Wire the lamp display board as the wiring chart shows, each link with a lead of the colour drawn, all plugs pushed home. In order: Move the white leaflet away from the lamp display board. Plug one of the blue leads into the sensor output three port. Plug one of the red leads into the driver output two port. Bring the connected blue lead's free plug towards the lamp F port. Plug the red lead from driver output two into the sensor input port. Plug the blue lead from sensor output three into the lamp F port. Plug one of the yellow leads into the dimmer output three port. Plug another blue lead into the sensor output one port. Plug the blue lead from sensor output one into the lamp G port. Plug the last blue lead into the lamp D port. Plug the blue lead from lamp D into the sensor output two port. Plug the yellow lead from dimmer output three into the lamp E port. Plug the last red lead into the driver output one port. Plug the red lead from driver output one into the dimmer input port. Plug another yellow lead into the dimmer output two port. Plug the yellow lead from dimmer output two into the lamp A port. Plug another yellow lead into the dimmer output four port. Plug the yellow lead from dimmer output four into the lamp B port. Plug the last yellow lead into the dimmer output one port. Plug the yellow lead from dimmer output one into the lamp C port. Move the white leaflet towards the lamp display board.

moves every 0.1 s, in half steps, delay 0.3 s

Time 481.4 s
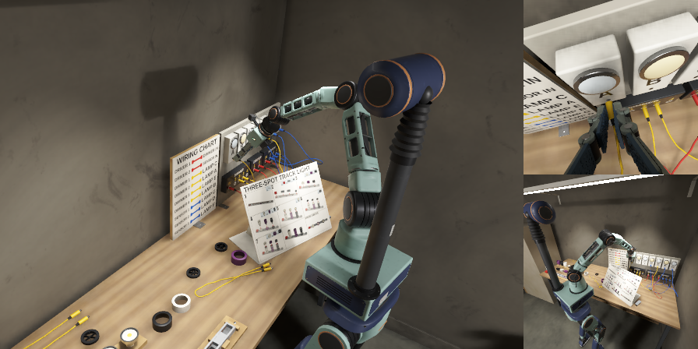C528 R496697642449581528549500587011e582598565

R484496509
hold
hold
R491498504
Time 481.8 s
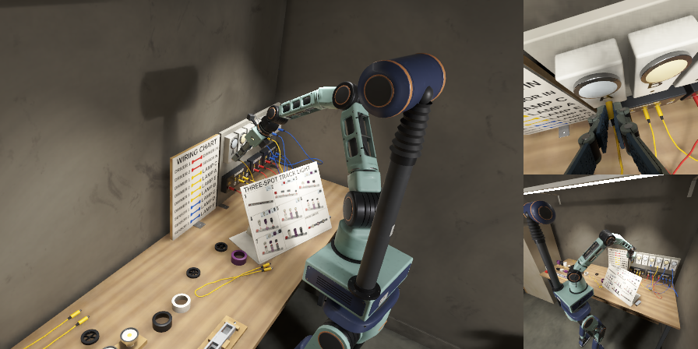C528 R495697643450582528549501587011e581599566

R498500502504500503514
R500500502
R500502500
hold
R502496498
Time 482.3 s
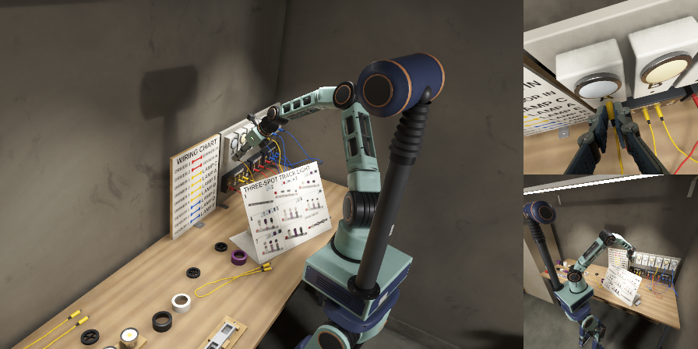C528 R495697643449581529549500587021e582598565

R511480494
R525464486
R534456482498502500500
R534454480498506498500
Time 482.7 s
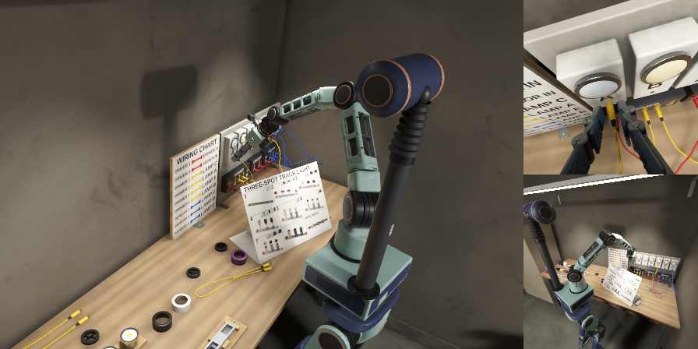C528 R496695643449581529549500587025e583597564

R536464480495516493500
R539474479492526490500
R541480477488534488500
R545484476487540483500
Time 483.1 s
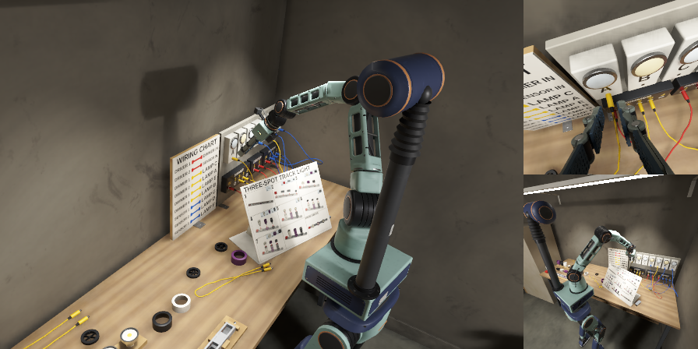C528 R502687639451582530552500585025e586591558

R545484476485542483500
R548484474485544485500
R547484476484544487500
R545484476482542488500
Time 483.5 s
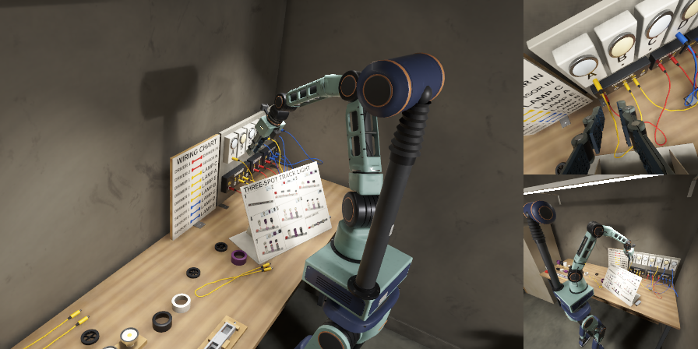C528 R513682633470589534576501565025e579583544

R539488479483536491500
R534490484487530491500
R525492486489524494500
R516494489491516496500
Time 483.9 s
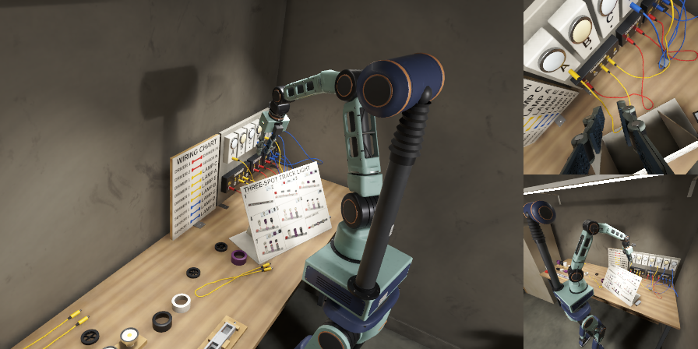C528 R522679628486595529592501539025e575580538

R509498494494508497500
hold
R500500500
hold
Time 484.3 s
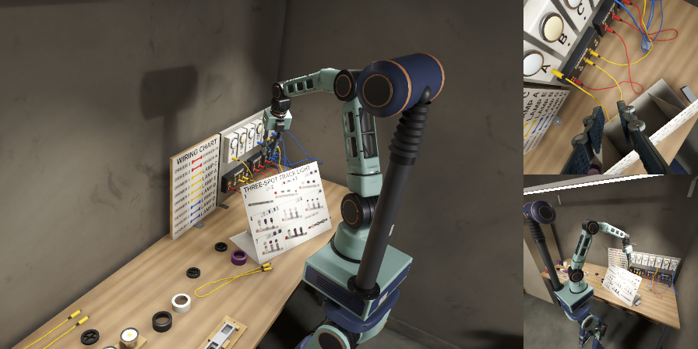C528 R526677626492597525596501527025e575580538

hold
B498497500
B494491500
B490484500
B487478500
